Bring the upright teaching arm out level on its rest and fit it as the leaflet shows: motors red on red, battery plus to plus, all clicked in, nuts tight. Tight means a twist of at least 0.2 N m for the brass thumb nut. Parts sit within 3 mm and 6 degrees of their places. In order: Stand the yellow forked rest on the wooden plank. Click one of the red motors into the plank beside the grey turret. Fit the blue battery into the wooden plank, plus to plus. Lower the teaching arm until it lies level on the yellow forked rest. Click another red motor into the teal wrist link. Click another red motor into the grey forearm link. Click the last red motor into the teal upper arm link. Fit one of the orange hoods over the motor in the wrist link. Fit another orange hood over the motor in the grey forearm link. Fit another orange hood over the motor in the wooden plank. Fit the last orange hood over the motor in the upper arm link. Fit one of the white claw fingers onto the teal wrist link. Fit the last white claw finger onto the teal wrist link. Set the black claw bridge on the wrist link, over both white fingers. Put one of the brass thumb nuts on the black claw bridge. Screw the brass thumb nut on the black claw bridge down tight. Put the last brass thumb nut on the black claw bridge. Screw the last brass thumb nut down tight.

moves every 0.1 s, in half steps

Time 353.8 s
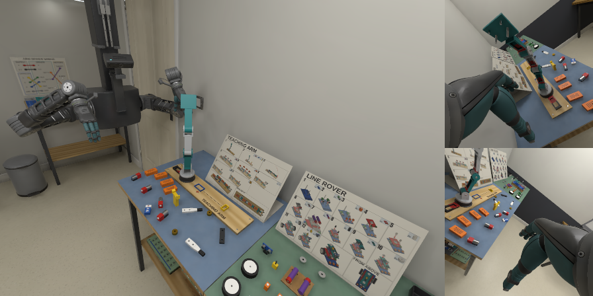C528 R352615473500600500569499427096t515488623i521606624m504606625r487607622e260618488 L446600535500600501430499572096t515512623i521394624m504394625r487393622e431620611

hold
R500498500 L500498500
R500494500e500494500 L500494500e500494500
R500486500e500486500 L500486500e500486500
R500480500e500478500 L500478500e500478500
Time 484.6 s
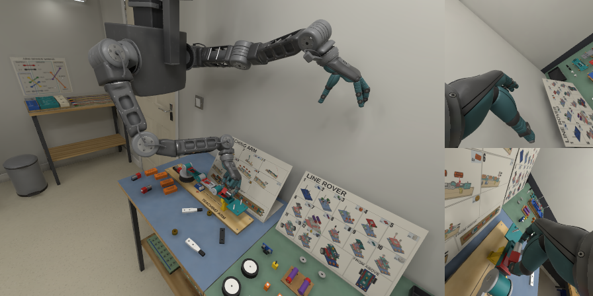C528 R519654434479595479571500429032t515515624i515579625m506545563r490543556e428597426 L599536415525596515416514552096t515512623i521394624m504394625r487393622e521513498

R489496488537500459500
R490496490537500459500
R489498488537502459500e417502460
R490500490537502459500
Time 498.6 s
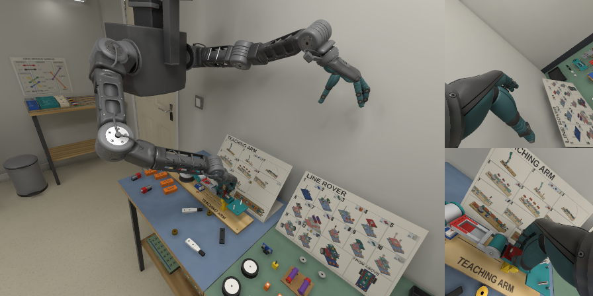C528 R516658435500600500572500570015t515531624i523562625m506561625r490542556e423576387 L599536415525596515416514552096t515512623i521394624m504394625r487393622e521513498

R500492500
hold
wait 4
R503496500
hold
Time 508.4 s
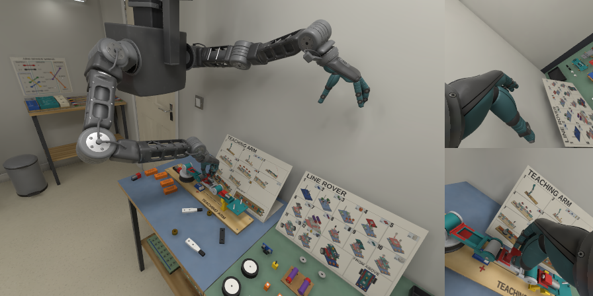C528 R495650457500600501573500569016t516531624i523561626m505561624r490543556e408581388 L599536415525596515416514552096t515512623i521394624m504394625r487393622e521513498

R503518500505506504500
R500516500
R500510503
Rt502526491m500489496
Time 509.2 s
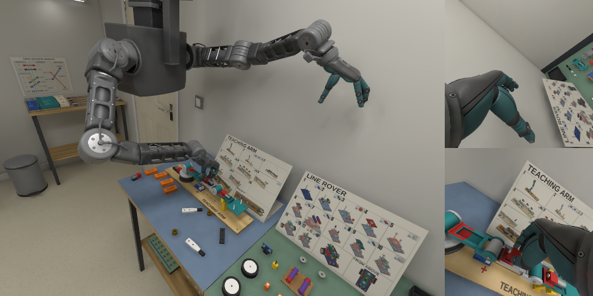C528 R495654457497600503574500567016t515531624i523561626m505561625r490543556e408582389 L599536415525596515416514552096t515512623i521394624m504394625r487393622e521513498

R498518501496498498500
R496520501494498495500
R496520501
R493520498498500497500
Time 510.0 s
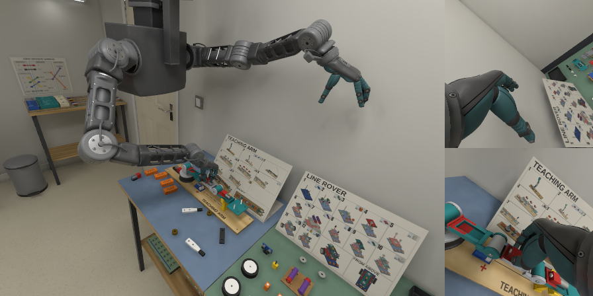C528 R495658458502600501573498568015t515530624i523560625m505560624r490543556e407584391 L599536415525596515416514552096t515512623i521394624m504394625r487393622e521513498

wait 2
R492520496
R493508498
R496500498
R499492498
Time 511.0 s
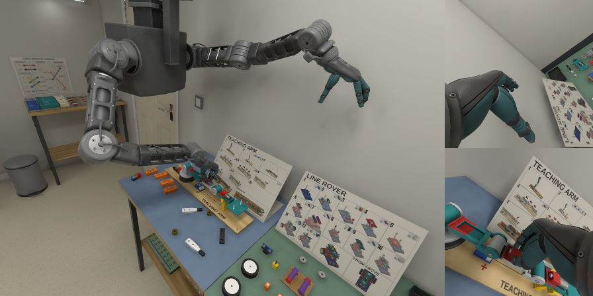C528 R495657458501600500573500568016t515531624i523561626m505561625r490543556e407584390 L599536415525596515416514552096t515512623i521394624m504394625r487393622e521513498

R500498500t500501500i500500501m500499500
R500502500t500498500i500502500m500502500
R500502500t500496500i500504500m500504500
R500486500t500492499i500511499m500511500r500499502
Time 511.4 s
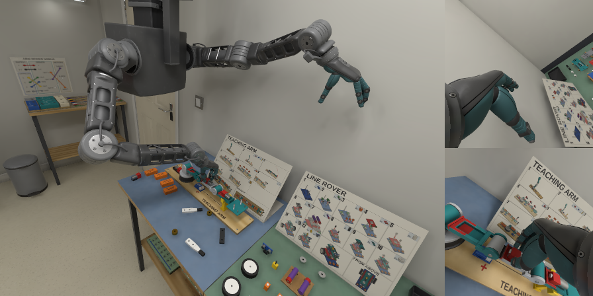C528 R495657458501600500573499568021t515527625i523563626m505563625r490543556e407584391 L599536415525596515416514552096t515512623i521394624m504394625r487393622e521513498

R496466501500502500500t500492499m500509500r500499505
R474450505500512500500t500496500i500506500m501505500r500499505
R444452512501522502500r500499505
R413476521500532503500r500499505
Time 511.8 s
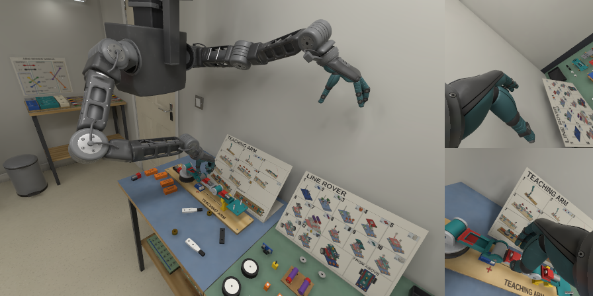C528 R488647459500600500580499560036t515521624i523572626m506572625r490542562e401583389 L599536415525596515416514552096t515512623i521394624m504394625r487393622e521513498

R397504526498540501500t500501500r500498504
R387518530500544500500r500499503
R386520529500544500500e386504541
R388518527498544501500e389496546
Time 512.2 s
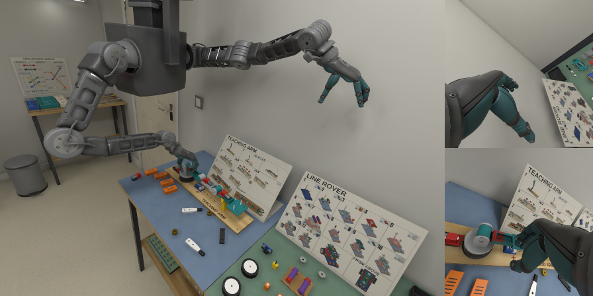C528 R465651465500600500594500533036t515521624i523572626m506572625r490540566e378585395 L599536415525596515416514552096t515512623i521394624m504394625r487393622e521513498

R389518526498546501500e393492551
R388520527500546500500e397486556
R388522527497544500500e404478555
R388520527497544500500i501500499e412472556
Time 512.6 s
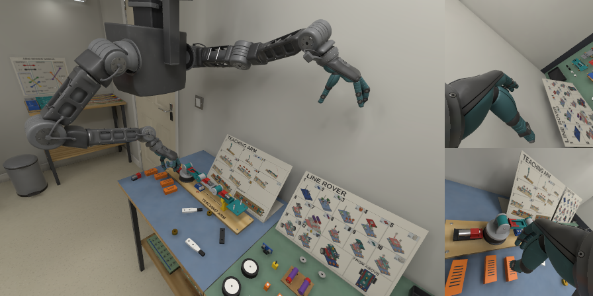C528 R444654470500600500600500505036t515521624i523572626m506572625r490540566e357582406 L599536415525596515416514552096t515512623i521394624m504394625r487393622e521513498

R388520527498544501500e421470555
R388520527498544501500e431470552
R388520527500546500500e443470551
R389520529499546498500e452472549
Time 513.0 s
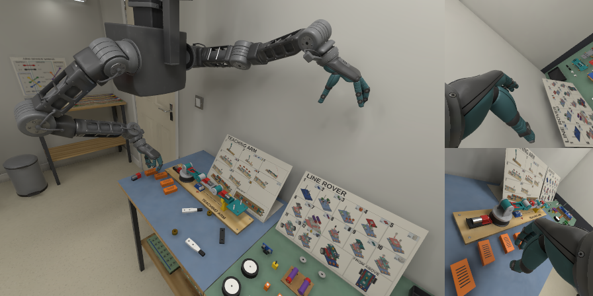C528 R421658476499600500596501474036t515521624i524572625m506572625r490540566e343575417 L599536415525596515416514552096t515512623i521394624m504394625r487393622e521513498

R388520527498544501500
R395518527498542501500
R404518525500538500500
R430522518500528500500
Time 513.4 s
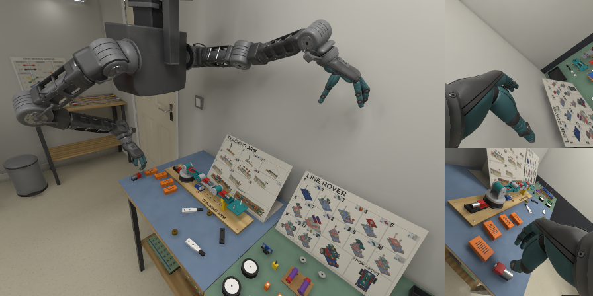C528 R397663482500600501583501444036t515521624i524572625m506572625r490540566e335570426 L599536415525596515416514552096t515512623i521394624m504394625r487393622e521513498

R457526510498518501500
R482518503
hold
hold
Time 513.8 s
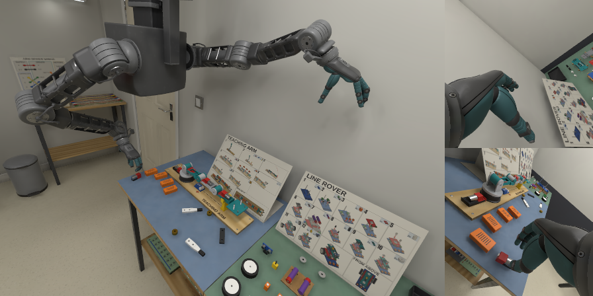C528 R393666483500600500580500440036t515521624i524572625m506572625r490540566e334571430 L599536415525596515416514552096t515512623i521394624m504394625r487393622e521513498

hold
R504516505t500501500i500501500
R507532510502498499500t500506499i499499500m500497499r500500499
R511544514502496499500t500501500i500501500m500499500r500499500
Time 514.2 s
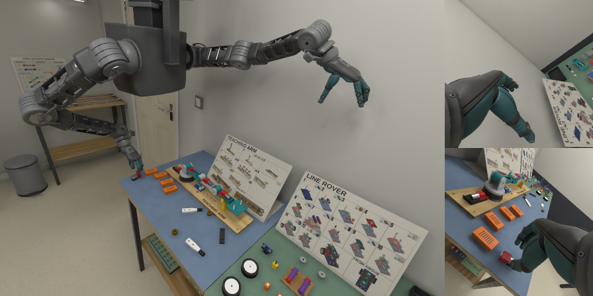C528 R394670484500600500580500441032t515524624i524572625m506570625r490540566e335572431 L599536415525596515416514552096t515512623i521394624m504394625r487393622e521513498

R508548511t500504499i500498500m500498499r500500499
R505544506t500498500m500501500r500500501
R502536503
R500520500
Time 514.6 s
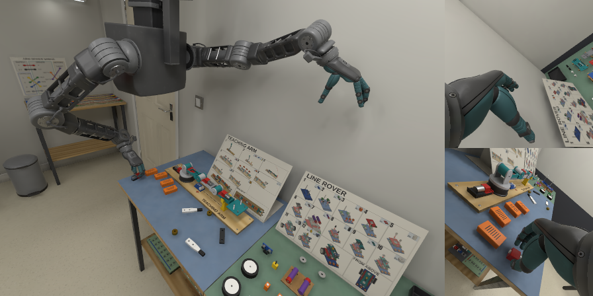C528 R395678485500600500581500441032t515524624i524571625m506570625r490540566e338577435 L599536415525596515416514552096t515512623i521394624m504394625r487393622e521513498

R500508500
hold
hold
Rt500504500i500496500m500496500
hold
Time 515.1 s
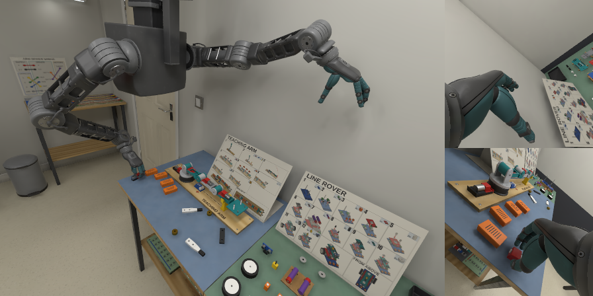C528 R395679485500600500581501441029t515525624i524569625m506569625r490540566e338577435 L599536415525596515416514552096t515512623i521394624m504394625r487393622e521513498

Ri500496500m500496500
Rt500503500i500496500m500496500
Rt500503500i500496500m500496500
Rt500503500i500496500m500496500
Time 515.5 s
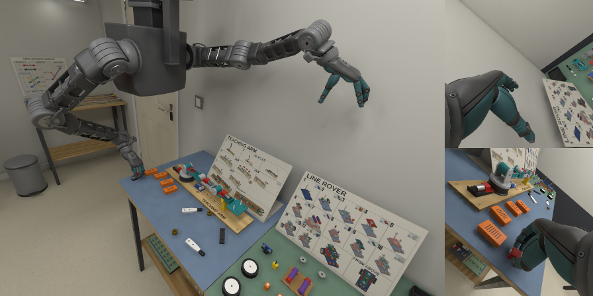C528 R395679485500600500581501441020t515528624i524564625m506564625r490540566e338577435 L599536415525596515416514552096t515512623i521394624m504394625r487393622e521513498

Rt500503500i500496500m500496500
Rt500498500i500498500m500498500
Rt500509498i499497499m500497499r500500499
Rt502519494i498493497m499493496r500500497
R500498500t503527490i498489496m499489495
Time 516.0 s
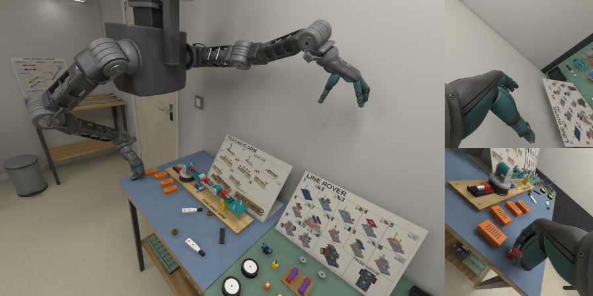C528 R395679485500600500581501441017t515530624i523562625m506562625r490540565e338577435 L599536415525596515416514552096t515512623i521394624m504394625r487393622e521513498

R500482500r500500497
R504466499500498500500t502524491i498487496m500488495r500500497
R522450499500488500500r500500497
R548444497500476500500r500500497
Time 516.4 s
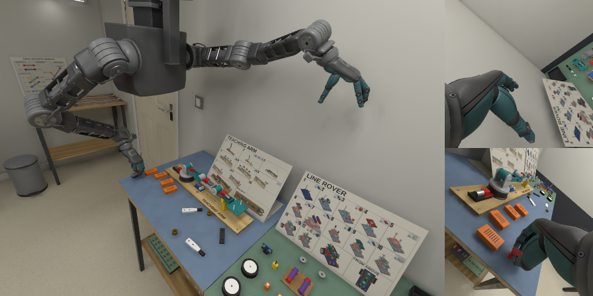C528 R397672485500600500583501444016t515531624i523562625m507562625r490540561e337575433 L599536415525596515416514552096t515512623i521394624m504394625r487393622e521513498

R576448495502462499500r500500497e515504454
R594458494502452499500e527514449
R602462493499448498500r500501498e534520452
R604464494500448500500
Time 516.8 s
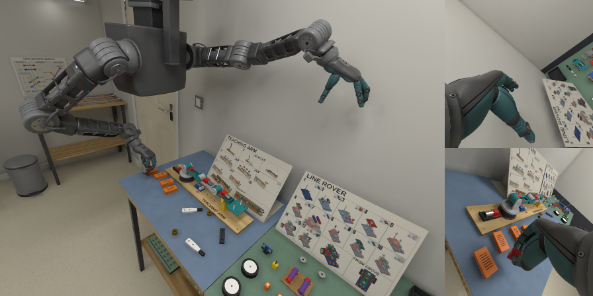C528 R414663484500600500596500472016t515531624i523562625m507562625r490541558e341577423 L599536415525596515416514552096t515512623i521394624m504394625r487393622e521513498

R602464493502448499500
R602464493502446499500r500501499
R602464493502446499500
R604462494502448499500e585536446
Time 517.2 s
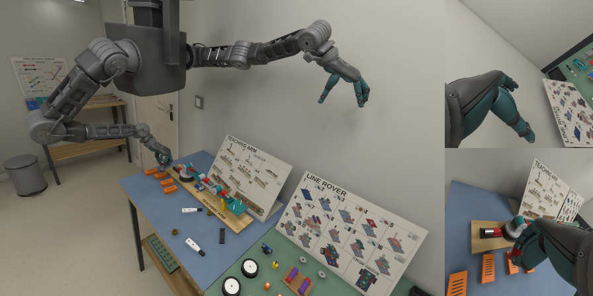C528 R433657483500600500600500505016t515531624i523562625m507562625r490542557e352583414 L599536415525596515416514552096t515512623i521394624m504394625r487393622e521513498

R602462493500448500500r500501499
R602464493500446500500
R602466493500446500500
R601466494502448499500
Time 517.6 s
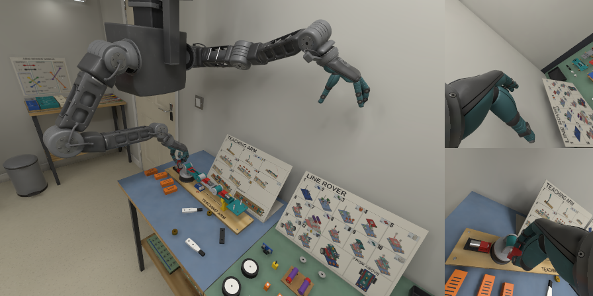C528 R454649481500600500591500541016t515531624i523562625m507562625r490543556e374589404 L599536415525596515416514552096t515512623i521394624m504394625r487393622e521513498

R594480494501452502500
R581496494501458502500
R552516496501474502500
R522530496
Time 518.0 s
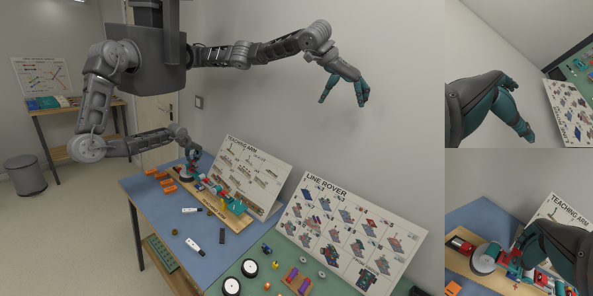C528 R472646480500600500574500568016t515531624i523562625m507562625r490543556e394590398 L599536415525596515416514552096t515512623i521394624m504394625r487393622e521513498

R501526502
R500512500500500500500
hold
hold
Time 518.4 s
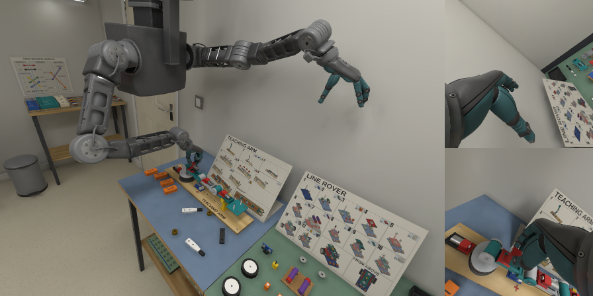C528 R473650480499600500572500569016t515531624i523562625m507562625r490543556e395590398 L599536415525596515416514552096t515512623i521394624m504394625r487393622e521513498

R497508500504500499500
R498514497507500500500
R498520497506500501500
R502516499
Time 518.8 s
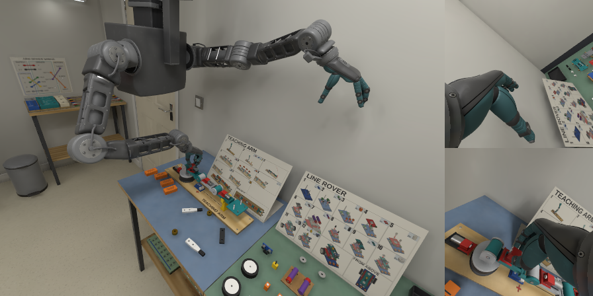C528 R473652480499600504572498569016t515531624i523562625m507562625r490543556e394590398 L599536415525596515416514552096t515512623i521394624m504394625r487393622e521513498

R501510502
hold
hold
hold
R498500501503500500500
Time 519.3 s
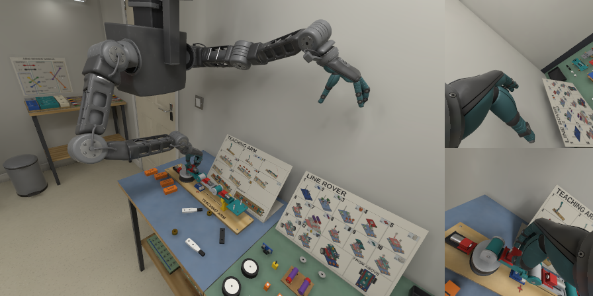C528 R473654480499600504572498569016t515531624i523562625m507562625r490543556e394590398 L599536415525596515416514552096t515512623i521394624m504394625r487393622e521513498

R498504501
R497510500
R498514501
R498518501496500495500
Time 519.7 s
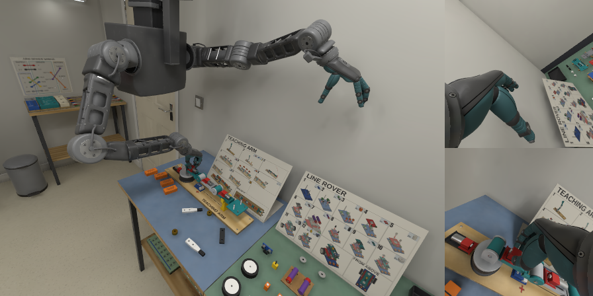C528 R473655480499600505572497569016t515531624i523562625m507562625r490543556e394590398 L599536415525596515416514552096t515512623i521394624m504394625r487393622e521513498

R498518501494500492500
R496520501
R496520498
R494526495498500501500
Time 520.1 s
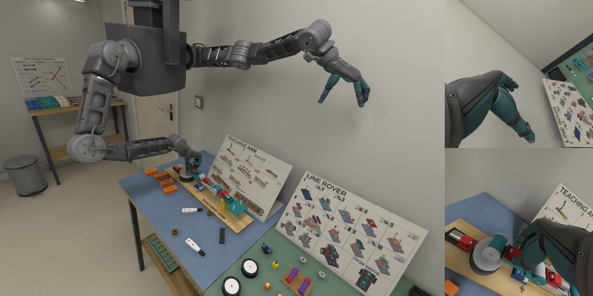C528 R473658480503600503572496569015t515531624i523562625m507562625r490543556e392591399 L599536415525596515416514552096t515512623i521394624m504394625r487393622e521513498

R492530493
R492530493
hold
hold
R492518496
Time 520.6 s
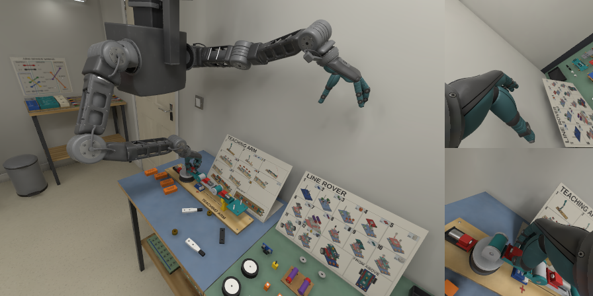C528 R473658480503600503572495569015t515531623i523561625m507561624r490543556e392591400 L599536415525596515416514552096t515512623i521394624m504394625r487393622e521513498

R495508496
R496500498
R499492498e508496494
R500492500
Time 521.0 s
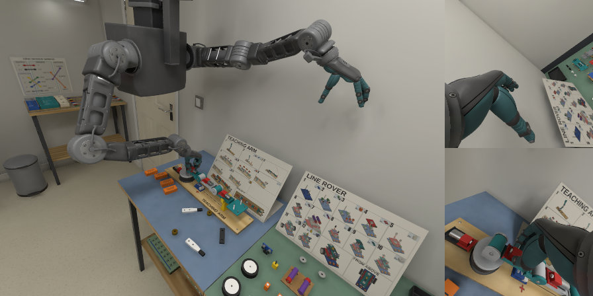C528 R473658480502600502572497569016t515531624i523562625m507562625r490543556e393591399 L599536415525596515416514552096t515512623i521394624m504394625r487393622e521513498

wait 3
R500496500t501512497i500494498m499494498
R500498500t500501500i500500501m500499500
R500502500t500498500i500502500m500502500
Rt500497500i499504500m500504500
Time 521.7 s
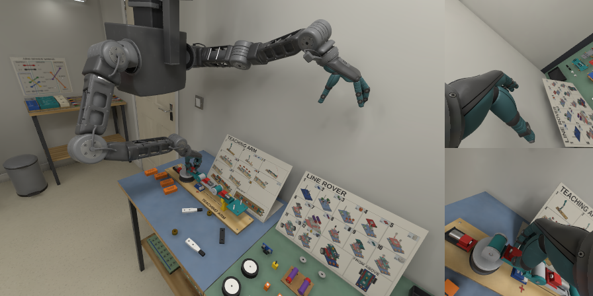C528 R473658480502600502572497569019t515529624i523563626m507563625r490543556e393591399 L599536415525596515416514552096t515512623i521394624m504394625r487393622e521513498

R497488500t500491499i500511499m500511499r500499502
R496470498500496500500t500487500i500512500m500512500r500499505
R490454490500482500500t500491500r500499505
R480452483498464501500i501503500r500499506
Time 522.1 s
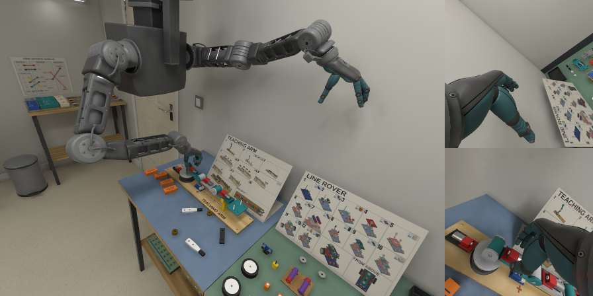C528 R472652480502600502568497573042t515518624i523575626m507575625r490542560e394589396 L599536415525596515416514552096t515512623i521394624m504394625r487393622e521513498

R471470475498448501500r500499505
R465492474500440500500r500499504
R464506472501436502500t500501500
R464512472500436503500
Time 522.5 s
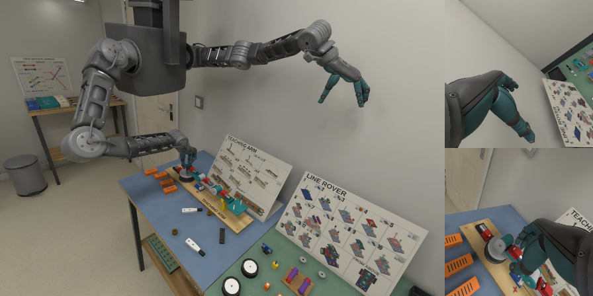C528 R465649475501600502535498594044t515517624i524575625m507576625r490540565e401579385 L599536415525596515416514552096t515512623i521394624m504394625r487393622e521513498

R464514472498434501500
R463516471500434500500
R464516472500436500500
R464518472498436501500
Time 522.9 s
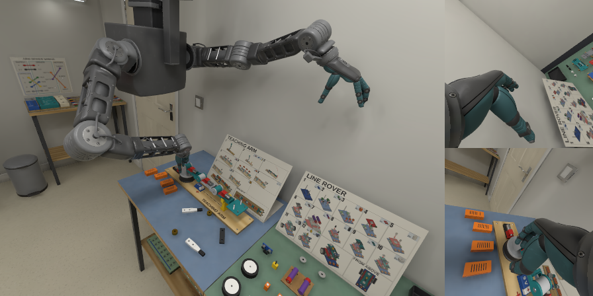C528 R458652469501600501489499599043t515518624i524575625m507576625r490540566e408573381 L599536415525596515416514552096t515512623i521394624m504394625r487393622e521513498

R462526473498436501500
R465536474500438500500
R472550479500448500500
R479560486500462500500
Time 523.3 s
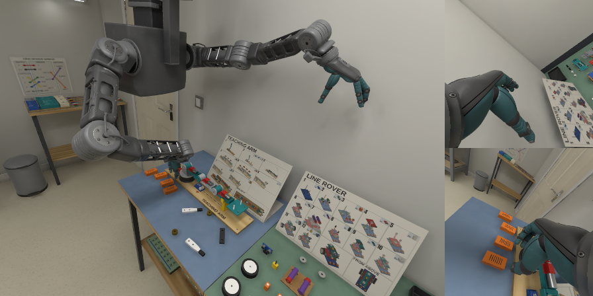C528 R451659464500600501449499586043t515518624i524575625m507576625r490540566e414574383 L599536415525596515416514552096t515512623i521394624m504394625r487393622e521513498

R488558491498478501500
R495546496
R500526500
hold
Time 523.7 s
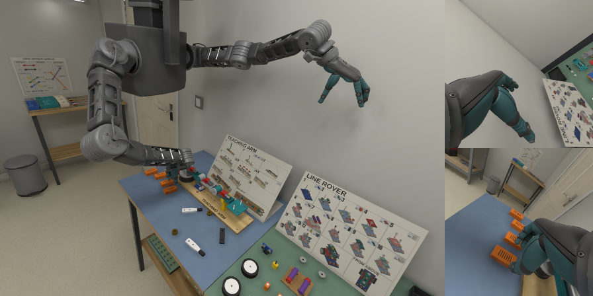C528 R449668463499600501441499581043t515518624i524575625m507576625r490540566e416578386 L599536415525596515416514552096t515512623i521394624m504394625r487393622e521513498

hold
hold
R494514495
R488528491
R486540491499500498500
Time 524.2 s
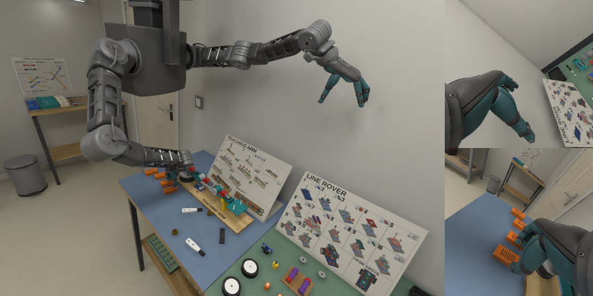C528 R448670462500600500441500581043t515518624i524575625m507576625r490540566e415578387 L599536415525596515416514552096t515512623i521394624m504394625r487393622e521513498

R489544496
R493542498
R497534500500502500500
R500518500
